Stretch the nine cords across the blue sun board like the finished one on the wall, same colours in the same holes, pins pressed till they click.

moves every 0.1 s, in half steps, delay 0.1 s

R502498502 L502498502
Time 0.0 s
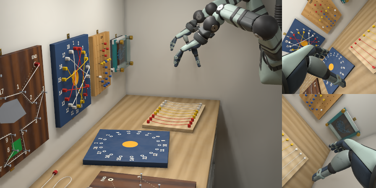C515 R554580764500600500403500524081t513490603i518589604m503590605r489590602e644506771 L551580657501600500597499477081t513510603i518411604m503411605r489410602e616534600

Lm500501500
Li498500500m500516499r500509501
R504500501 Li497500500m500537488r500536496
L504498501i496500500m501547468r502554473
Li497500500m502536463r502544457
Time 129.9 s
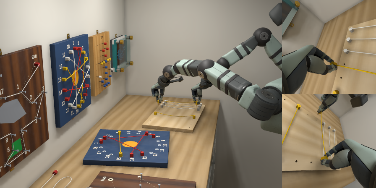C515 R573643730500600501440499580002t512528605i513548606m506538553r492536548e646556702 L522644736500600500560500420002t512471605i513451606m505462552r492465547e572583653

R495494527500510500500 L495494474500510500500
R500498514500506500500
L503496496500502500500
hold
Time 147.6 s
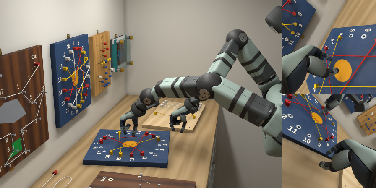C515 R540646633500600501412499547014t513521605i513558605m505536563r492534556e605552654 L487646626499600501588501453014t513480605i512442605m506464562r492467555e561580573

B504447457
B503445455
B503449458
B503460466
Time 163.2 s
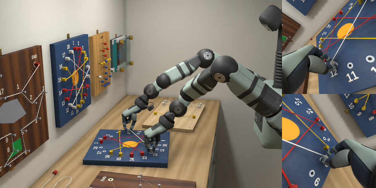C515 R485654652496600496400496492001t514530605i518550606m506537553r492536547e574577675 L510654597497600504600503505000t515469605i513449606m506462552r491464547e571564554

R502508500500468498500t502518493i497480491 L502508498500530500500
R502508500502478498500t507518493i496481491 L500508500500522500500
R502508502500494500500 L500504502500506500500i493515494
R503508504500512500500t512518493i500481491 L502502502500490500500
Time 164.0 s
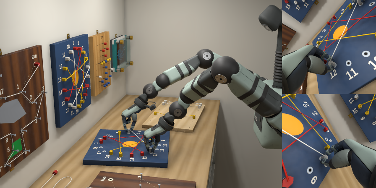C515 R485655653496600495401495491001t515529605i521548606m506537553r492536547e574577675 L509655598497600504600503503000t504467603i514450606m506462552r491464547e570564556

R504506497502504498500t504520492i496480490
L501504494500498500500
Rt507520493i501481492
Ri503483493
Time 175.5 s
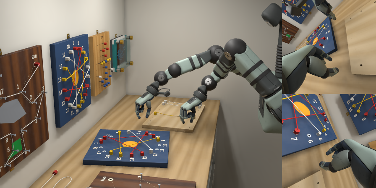C515 R502647675500600501405501469014t513521605i513557605m505537562r492534556e593576704 L553647660500600501595500532014t513480605i513442605m506464562r492466555e596558622

B490450489
B488444488
B488444487
B489449489
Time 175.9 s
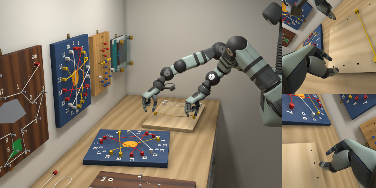C515 R513646705500600500404500472014t513521605i513557605m505537562r492534556e603576729 L563646688499600500596501528014t513480605i513442605m506464562r492466555e603558646

B492458491
B494470493
B497485496
L499500494
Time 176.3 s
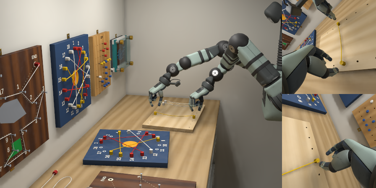C515 R519646721500600500403500474014t513521605i513557605m505537562r492534556e610576742 L569646703499600500597501526014t513480605i513442605m506464562r492466555e608558660

hold
hold
hold
hold
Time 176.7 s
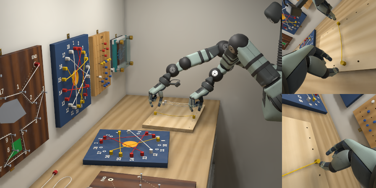C515 R518646719500600501403500474014t513521605i513557605m505537562r492534556e610576742 L568646701500600500596500526014t513480605i513442605m506464562r492466555e608558660

hold
hold
hold
R500502498 L498502500
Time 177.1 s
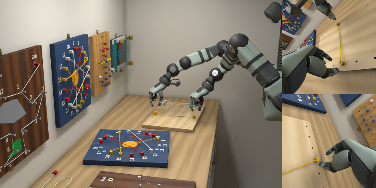C515 R518646720500600500403500474014t513521605i513557605m505537562r492534556e610576742 L568646702500600500597500526014t513480605i513442605m506464562r492466555e608558660

R500508498500502500500 L495508505500502500500
R498518498500504500500 L491516509500504500500
R497528496t500503500 L491524507500504500500t500497500i500501500
R499534496500502500500t500506500i500497501 L494530503t500494500i500504500
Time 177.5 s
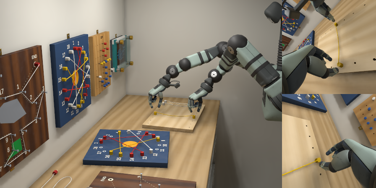C515 R518650720500600500403500476014t513521605i513557605m505537562r492534556e608579742 L566650703500600500597500524014t513479605i513442605m506464562r492466555e607560661

R502534498 L500532500
R502526500t500505500i500496500 L502526500t500495500i500504500
R502518500t500505500i500494500 L502518500t500495500i500504500
R502510500t500505500i501494500 L502508500t500495500i500504500
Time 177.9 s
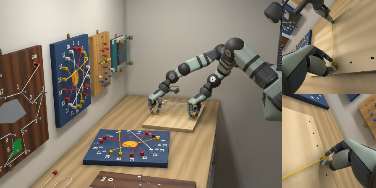C515 R517656719500600500403500476007t513527605i513554606m505537562r492534556e607581742 L566655704500600500597500524006t513474605i513446605m506464562r492466555e605563663

Rt499500500i501494500 Lt500501500i500505500
Rt500499500i501493500 Li500505500
Rt500507498i500493498 Lt500497499i500501500
Rt501514497i501489496m500500498r500500498 Lt501490498i501505498m500500499r500500499
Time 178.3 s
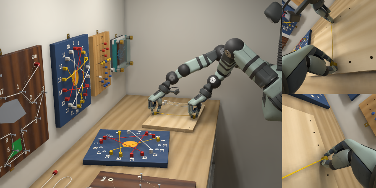C515 R517657719500600500403500476004t512526605i513548607m505537562r492534556e607582742 L566656704500600500597500524004t512474605i513450606m506464562r492466555e605563664

Rt502519495i503485494m500500497 Lt501485496i502509496m500500497r500500497
Rr500500497 Lt501484495i502512495
Ri502485494m500500497 Lm500500497
Rt502517494r500500498 Lm500500497r500500498
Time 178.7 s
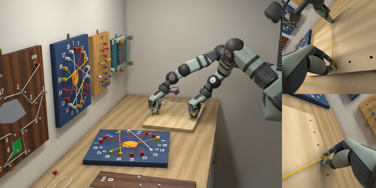C515 R518657720500600500403500476002t512529605i515549606m505537559r492534553e607582742 L566656704500600500597500524001t512471605i513451605m506464559r492466552e605563664

Rm500500497r500500498 Lr500500498
Lm500500497r500500498
Ri503484494m500500497r500500498
R502494500 L500494498m500500497r500500498
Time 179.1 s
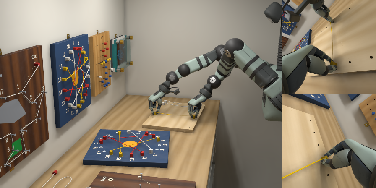C515 R518657719500600500403500476002t512529605i513549606m505537556r492534551e607582742 L566656704500600500597500524001t512471605i513451605m506464556r492466550e605563664

R502486500m500500498r500500498 L500488498
R502470500m500500498r500501498 L502474498
R502458502 L502462500m500499499r500499498
R502452512500502500500 L499454506500504500500
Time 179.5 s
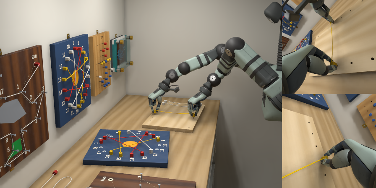C515 R517652720500600500403500476002t512529605i514549606m505537554r492535548e608579742 L566651704500600500597500524001t512471605i513450605m506463554r492466548e606561662

R499450526500504500500 L496454515500510500500
R499458551500508500500m500501499r500501499 L489462528500516500500
R495470573500510500500 L483474537500522500500m500500499r500499499
R496486593500514500500 L474486548500526500500
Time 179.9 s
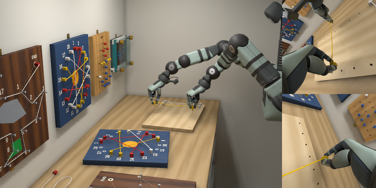C515 R517643730500600500402500481002t512529605i514549606m505538553r492536547e610576745 L563643709500600500599500513002t512471605i513450605m506463553r492465547e608558661

R495494603500514500500 L471494552500530500500
R498498607500516500500 L467498555500532500500
R502498607500516500500 L465498555500532500500
R503498602500516500500 L465498553502530500500
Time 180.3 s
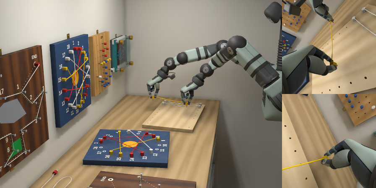C515 R516643752500600500400500493002t512529605i514549606m505538552r492536547e611577754 L556643721500600500600500491002t512471605i513450605m506463553r492464546e607562664

R504498594500514500500 L466498549502528502500
R506496576502512500500 L471500540502524502500
R507498556502508500500 L478500529500518500500
R504498530 L488498516500510500500
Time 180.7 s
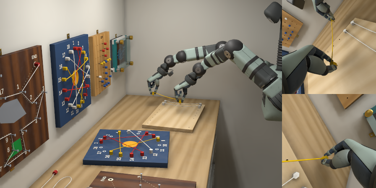C515 R517643769500600500400500501002t512529605i514549606m505538552r492536547e612580760 L550643730500600500597500474002t512471605i513450605m506463553r492464546e605566667

R504498512500502502500 L497498504
hold
L502498498
R502496498
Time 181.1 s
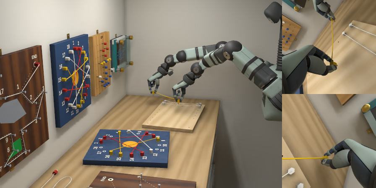C515 R517643771500600500400500502002t512529605i514549606m505538552r492536547e612580761 L549643731500600500596500472002t512471605i513450605m506463553r492464546e604566668

hold
hold
hold
Le485512494
Le476518489
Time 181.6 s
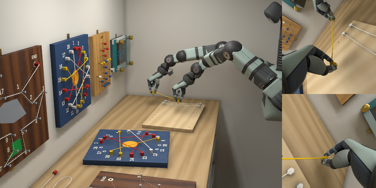C515 R517642771500600500400500502002t512529605i514549606m505538552r492536547e612580761 L549643731500600500596500472002t512471605i513450605m506463553r492464546e604567668

hold
Le490512497
R504498497
hold
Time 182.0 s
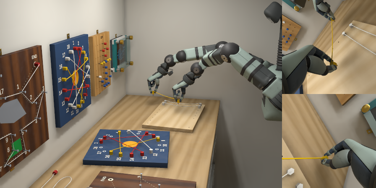C515 R516643771500600500400500502002t512529605i514549606m505538552r492536547e612580761 L549643731500600500596500472002t512471605i513450605m506463553r492464546e601569666

hold
B500501501
B503509510
B508522528
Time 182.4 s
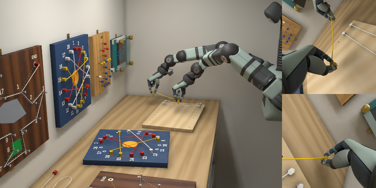C515 R516642769499600500400499501002t512529605i514549606m505538552r492536547e611580759 L548643729500600499596500473002t512471605i513450605m506463553r492464546e601569664

B512537546
B515546557
B516548559
B514542553
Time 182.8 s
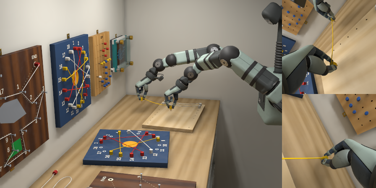C515 R494643725500600501401500486002t512529605i514549606m505538552r492536547e591580731 L532643691500600500599500488002t512471605i513450605m506463553r492464546e595569636

B510531539
B505515519
B504509512
B510516523
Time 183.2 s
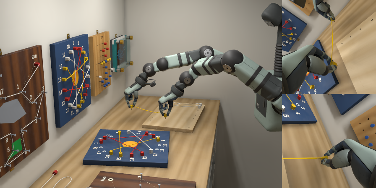C515 R487642704500600501402500479002t512529605i514549606m505538552r492536547e583579718 L528642672500600501600500496002t512471605i513450605m506463553r492464546e594569623

B519531541
B526542554
B527545558
B525541553
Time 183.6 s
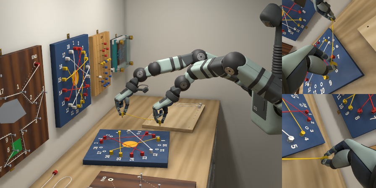C515 R472643660500600501407500464002t512529605i514549606m505538552r492536547e565580687 L517643635501600500599499510002t512471605i513450605m506463553r492464546e590569595

B518530539
B509514519
hold
hold
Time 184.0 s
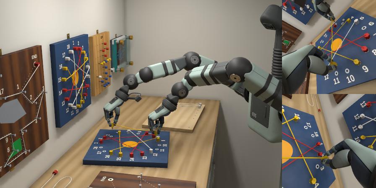C515 R468642639499600500409500458002t512529605i514549606m505538552r492536547e559579673 L515642617500600500598500517002t512471605i513450605m506463553r492464546e590569582

hold
hold
hold
hold
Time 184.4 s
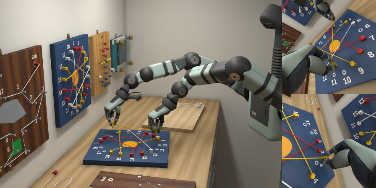C515 R468643640500600500409500458002t512529605i514549606m505538552r492536547e559580673 L515643618500600500598500517002t512471605i513450605m506463553r492464546e590569583

hold
hold
hold
hold
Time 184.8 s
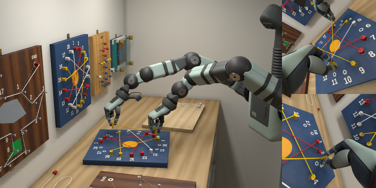C515 R468642640500600500409500458002t512529605i514549606m505538552r492536547e559580673 L515643618500600500598500517002t512471605i513450605m506463553r492464546e590569583

R502500500 L508500497500500502500
R501502506498502500500 L514502496503502504500
R497510510 L522508495503504508500
R496518513498504498500 L526516495503504508500
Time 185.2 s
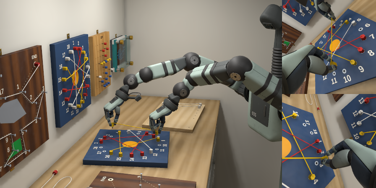C515 R468644641500600499409499459002t512529605i514549606m505538552r492536547e558581674 L517644618497600501599503516002t512470604i513450605m506463553r492464546e590568580

R497528510 L520526495503502506500
R499532506498502500500 L510530499503502504500
R500530502 L506528499
R502524500 L504520497
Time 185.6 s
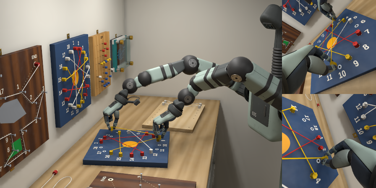C515 R467649643500600498408499460002t512529605i514549606m505538552r492536547e557584674 L519649617494600503599505514002t512470604i513450605m506463553r492464546e590569578

R504512497 L504512497
R504504497
R504500499
R504498499
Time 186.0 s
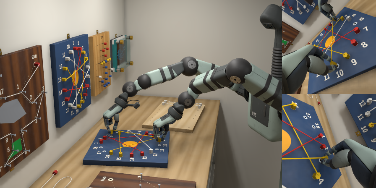C515 R467652643500600498408499460002t512529605i514549606m505538552r492536547e556585675 L519651617494600502599505514002t512470604i513450605m506463553r492464546e589570578

hold
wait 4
R506496497 L504498497
hold
hold
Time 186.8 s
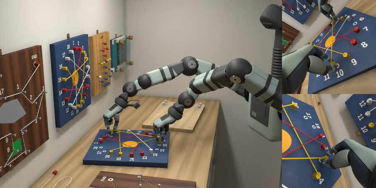C515 R467652643500600498408499460002t512529605i514549606m505538552r492536547e557585675 L519651617494600502599505514002t512470604i513450605m506463553r492464546e589570578

hold
R502498500
L504500499t502485495i502514495
R502500502t503518494i502483493 L502502498
R500502502 L502504498
R498506502 L499506496
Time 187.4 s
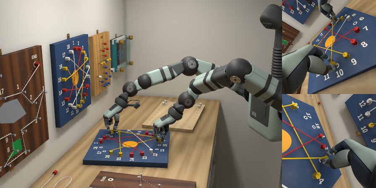C515 R466652643500600498408499460002t512529605i514549606m505538552r492536547e556585675 L519652617494600502599505514001t512470604i513449605m506463553r492464546e589570578

R498508500 L499506496
R500508500 L499508496
R502506500 L502508498
R504506499 L504508499
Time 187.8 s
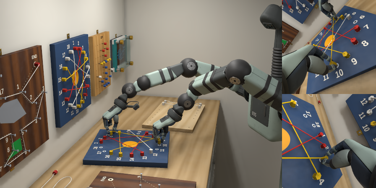C515 R466654643500600498408499460002t512529605i514549606m505538552r492536547e556587674 L519653617494600502599505514001t512470604i513449605m506463553r492464546e588571578

R504506499
R504506499
hold
hold
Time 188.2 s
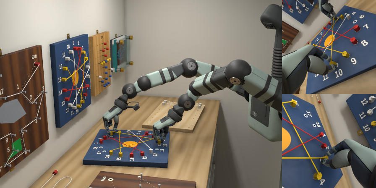C515 R466654643500600498408499460002t512529605i514548606m505538552r492536547e556587674 L519653617494600502599506515001t512469604i513449605m506463553r492464546e588571578

hold
Rt502520493i503482493 L504504499t502484494i503516494
R502504500500502498500t502521492i503481492 L504506499500498500500t502483494i503517494
R502506500500510498500 L504506499500490500500
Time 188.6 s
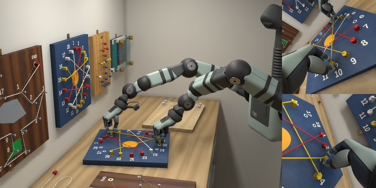C515 R466654643500600498408499461002t511529605i514549606m505538552r492536547e556587674 L519654617494600502599506515001t512469604i513449605m506463553r492464546e588571578

R504508499500518500500i503480492 L504508499500482500500i503517493
R504506499500524500500 L504508499500474498500
R502506500500528500500 L504508499500472498500
R502506500502522500500 L504508499500480500500
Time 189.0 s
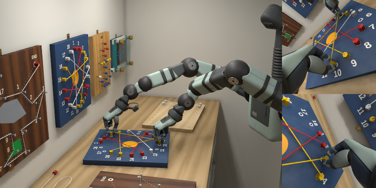C515 R466655643499600497403499476002t510530605i513549606m505538552r492536547e556586672 L519654617493600502595506531000t512469604i515449605m506463553r492464546e588573583

hold
R504506501500494498500 L502508500500506498500
R502506502500482498500 L502508500500518498500
R502506502500472500500 L504508499500528498500
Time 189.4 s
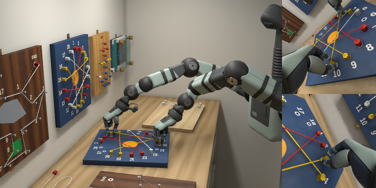C515 R466655643500600497403499476002t510530605i513549606m505538552r492536547e556586671 L519654617493600502595506531000t512469604i515449605m506463552r492464546e588573584

R502508502502466500500 L504508497500536500500
R504508501502462500500 L504508497500538500500
R504508501500462498500 L504510497500538498500
R503510504500470498500 L502510500500532498500
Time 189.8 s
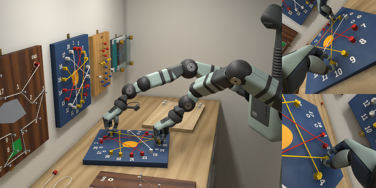C515 R466655643500600498412499453002t510530605i513549606m505538552r492536547e555588675 L519654617493600503600506507000t512469604i515449605m506463553r492464546e588571577

R503510504500478500500 L502510500500522498500
R502510502500494500500t505520492 L504510499500506498500
R502510502500510498500 L504510499500490500500
R502510502502526498500 L504512499500476500500
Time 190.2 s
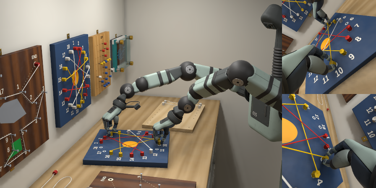C515 R466655643500600497416498445002t510529605i513549606m505538552r492536547e554591676 L519654617494600504600506498000t511468604i515449605m506463552r492464546e588571573

R502510502502532498500 L502512500500468498500
R504510501500524498500 L502510500500476498500
R502510502500512500500 L504510499500488498500
R502510502
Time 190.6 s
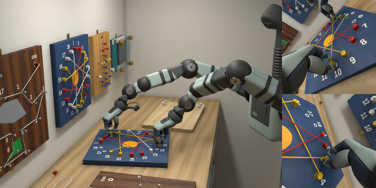C515 R466655643499600497409498460002t510529605i513549606m505538552r492536547e555588674 L519654617493600503599506514000t510468604i515449605m506463553r492464546e588572578

hold
hold
Rt503511497i502490496 Lt504486495i501516494m500500501r500500501
Rt500499500i500499500 Lt503495498i500508497m500501504r500501504
Ri500501500 Lt503505500i499499500m499500506r500503506
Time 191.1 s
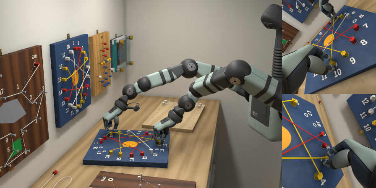C515 R466655643499600498408498460002t511529605i513549606m505538552r492536547e555588674 L519654617493600503599506515000t510469604i514449605m506463553r492464547e588572578

Lt503508500i499495500m500501506r500503506
Rt500500499i500500499 Lt502508500r500501505
Rt500500499i500502500 Lt502508501i499496500m500500502r500499504
Rt500496500i499505500 Lt501508501i499499500m500500502r500499502
